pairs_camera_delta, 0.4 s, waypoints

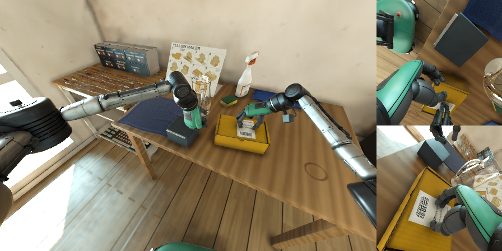R 270 2 630, 4 64 77, -92 -27 27, 38, tips 14 20 124, 24 73 126, 6 74 126, -9 40 66, -21 39 60. L 62 -34 569, 65 -6 76, 28 -91 -31, 20, tips 15 -30 125, 24 -64 126, 6 -64 125, -10 -40 66, -21 -40 60. Base. Head 11 37. Camera 1288, -2 -71 -70

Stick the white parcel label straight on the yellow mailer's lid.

R: position x=-4 y=+7 z=-1 rotation rx=+8.9 ry=+1.0 rz=-1.9 grip=-1 thumb thumb_x=+0 thumb_y=+2 thumb_z=+0 index index_x=+0 index_y=+1 index_z=+0 middle middle_x=+0 middle_y=+0 middle_z=+0 ring ring_x=+0 ring_y=+0 ring_z=+0 little little_x=-1 little_y=+0 little_z=-1 | L: position x=+1 y=+0 z=+1 rotation rx=-0.1 ry=+0.0 rz=+0.0 grip=+1 thumb thumb_x=+0 thumb_y=+0 thumb_z=+0 index index_x=+0 index_y=+0 index_z=+0 middle middle_x=+0 middle_y=+0 middle_z=+0 ring ring_x=+0 ring_y=+0 ring_z=-1 little little_x=+0 little_y=+0 little_z=+0 | base forward=+0 left=+0 turn_left=+0.0
